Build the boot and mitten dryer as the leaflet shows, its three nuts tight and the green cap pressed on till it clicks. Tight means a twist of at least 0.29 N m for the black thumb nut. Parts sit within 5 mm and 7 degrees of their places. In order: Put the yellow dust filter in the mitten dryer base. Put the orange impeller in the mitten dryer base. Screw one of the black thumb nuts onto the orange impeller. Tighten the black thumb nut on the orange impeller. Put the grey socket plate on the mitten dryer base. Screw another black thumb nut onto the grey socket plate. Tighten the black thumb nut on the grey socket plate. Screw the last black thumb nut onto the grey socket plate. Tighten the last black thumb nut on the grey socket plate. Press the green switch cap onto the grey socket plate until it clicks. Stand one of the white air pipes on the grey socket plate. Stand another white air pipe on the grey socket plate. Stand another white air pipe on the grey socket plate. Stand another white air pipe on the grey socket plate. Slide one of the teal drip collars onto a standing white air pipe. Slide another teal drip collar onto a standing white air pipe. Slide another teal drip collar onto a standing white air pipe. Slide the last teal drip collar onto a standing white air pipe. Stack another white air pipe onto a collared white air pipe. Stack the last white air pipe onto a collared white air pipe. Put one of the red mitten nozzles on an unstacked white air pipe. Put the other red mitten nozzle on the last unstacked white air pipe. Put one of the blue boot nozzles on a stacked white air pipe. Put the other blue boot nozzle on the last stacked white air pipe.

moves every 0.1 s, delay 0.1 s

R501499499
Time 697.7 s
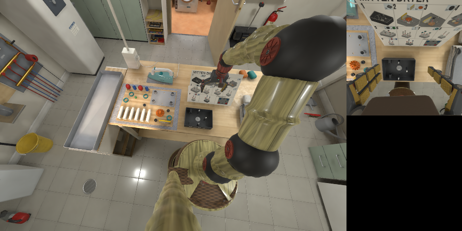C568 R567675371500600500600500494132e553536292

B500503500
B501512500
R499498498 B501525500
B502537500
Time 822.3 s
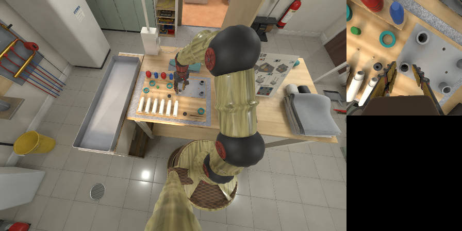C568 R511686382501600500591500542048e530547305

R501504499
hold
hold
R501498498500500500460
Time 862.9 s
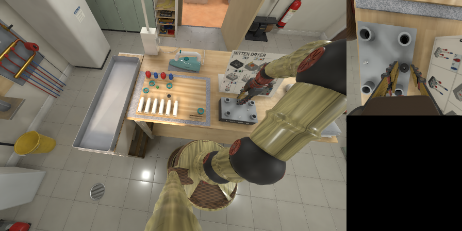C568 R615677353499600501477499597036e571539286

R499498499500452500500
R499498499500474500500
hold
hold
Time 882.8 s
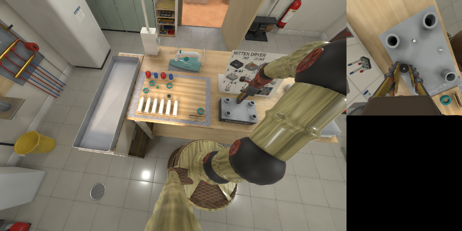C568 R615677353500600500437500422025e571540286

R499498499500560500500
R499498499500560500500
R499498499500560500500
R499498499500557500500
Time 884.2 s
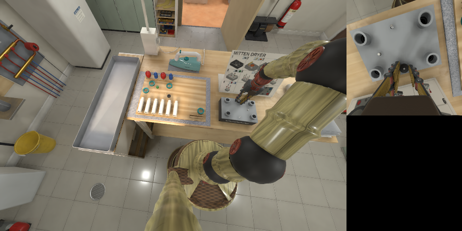C568 R615677353500600500407500537032e571539286

R499499499500496500500
R499499499500477500500
R499498499500456500500
R500498499501443500500
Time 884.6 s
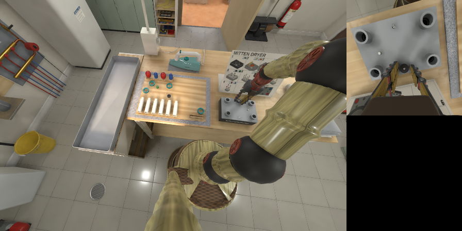C568 R615678353500600500403500526036e571539287

R499498499501440500500
R499498499500440500500
R499498499500440499500
R500498499500440499500
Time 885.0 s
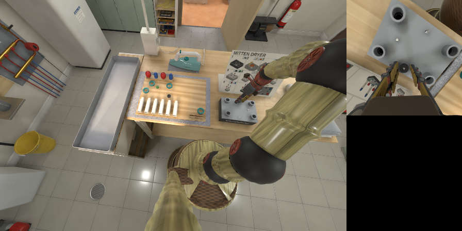C568 R615677353500600500415500448036e571539286

R499499499500440500500
R499498499500440500500
R499498499500440500500
R499498499500440500500
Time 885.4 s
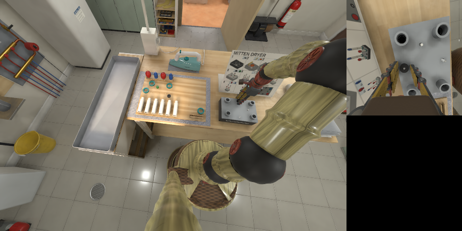C568 R615677353500600500492500400036e571539286

R499498499500440500500
R499499499500440500500
R500499499501440500500
R499499499501440500500
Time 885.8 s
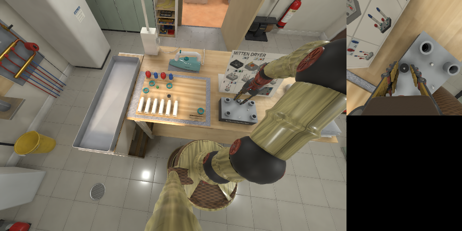C568 R615677353500600500560500420036e571539286

R499498499500440499500
R499498499500439499500
R499498499500439499500
R499498499500440500500
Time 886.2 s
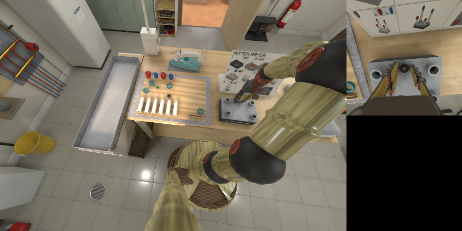C568 R615677353500600500600500492036e571539286

R499498499500440500500
R500498499500440500500
R499499499501440500500
R499499499501440499500
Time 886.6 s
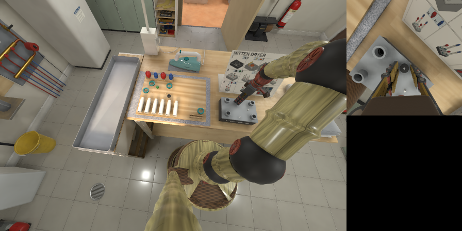C568 R615677353500600500573500568036e571540286

R499498499501440499500
R499498499500440499500
R499498499500440500500
R499499499500440500500
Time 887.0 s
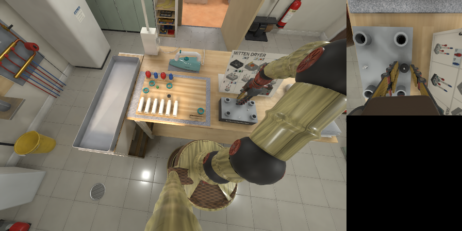C568 R615677353500600501488500599036e571539286

R499498499500444500500
R499498499500463499500
R499498499
hold
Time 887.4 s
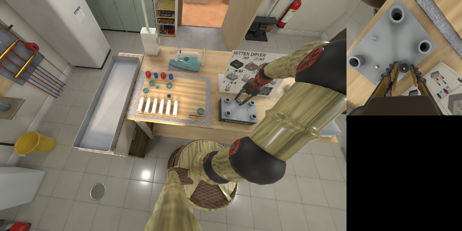C568 R615677353500600500431500572036e571539286

R499499499500500500464
hold
hold
R499498499
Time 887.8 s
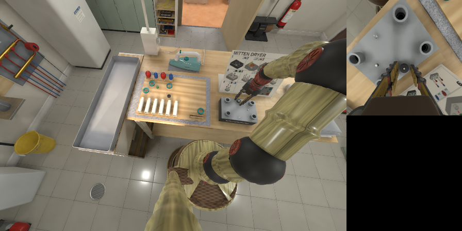C568 R615678353500600500431500572034e571540286

hold
hold
hold
hold
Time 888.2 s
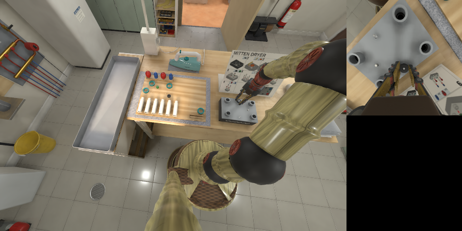C568 R615678353500600500431500572025e571540286

R499498499500504500500
R499498499500522500500
R499498499500542500500
R499499498500554500500
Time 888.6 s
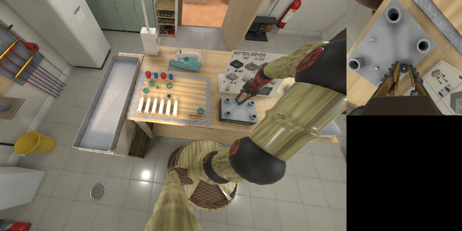C568 R615678353500600500454500589025e571540286

R499499498500556500500
R499499498500557501500
R499499498500557501500
R499500498500557501500
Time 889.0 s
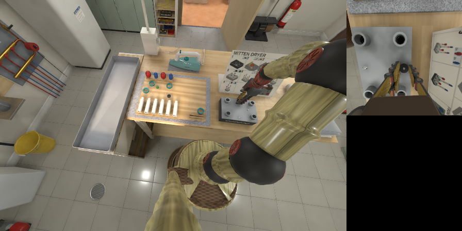C568 R615678353500600500521500598025e571540286

R499500498500556500500
R499500498500557500500
R499500499500557500500
R498501499500557500500
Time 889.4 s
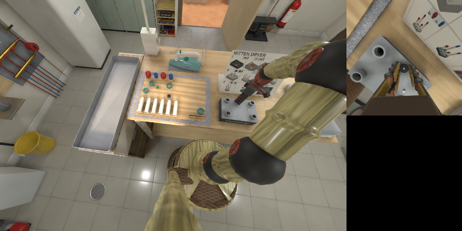C568 R615678353500600500584500554025e571540286

R498501499500556501500
R498501499500557501500
R498502499500557501500
R498502499500557501500
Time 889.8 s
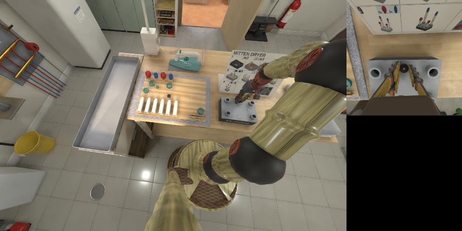C568 R615678353500600500595500469025e571540287

R498502499500556501500
R498502499500556501500
R499503499501557501500
R499503499501557501500
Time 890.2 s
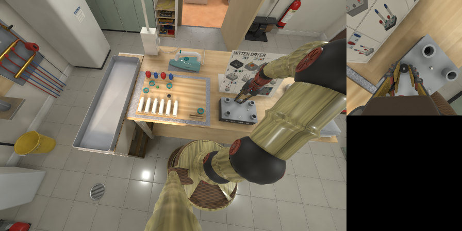C568 R615678353500600500546500411025e571540287

R499503500501553500500
R499503500501535500500
hold
hold
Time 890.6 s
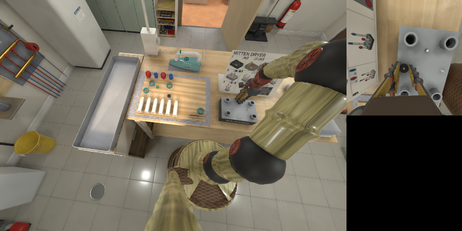C568 R615678353500600500497500400025e572540287

hold
R499503500500517500500
R499503500501531501500
R499503500501526501500
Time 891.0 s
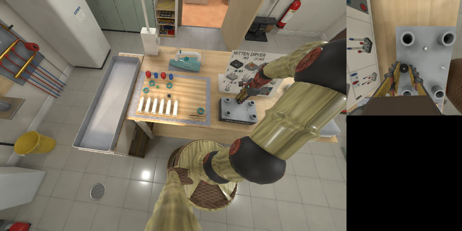C568 R615678354500600500476500403025e572540288

hold
hold
R499503500500501500500
hold
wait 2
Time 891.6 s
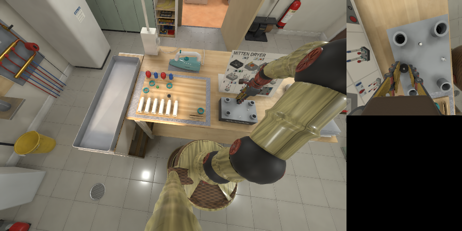C568 R615678354500600500467500405025e572540288

R499503500500517500500
R499503500500531500500
R499503500500527500500
hold
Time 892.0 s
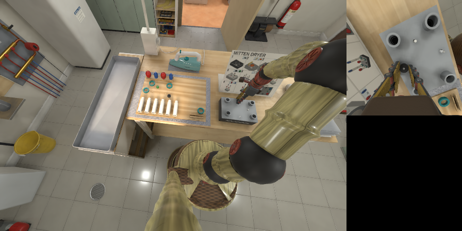C568 R615678354500600500445500417025e572540288

Re503498504
hold
hold
hold
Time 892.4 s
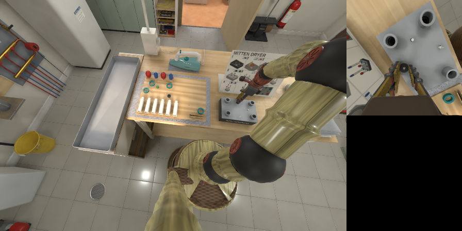C568 R615678354500600500441500419025e572540288

R500503499500517500500
R500503499500531500500
R500503498500527500500
R500502498
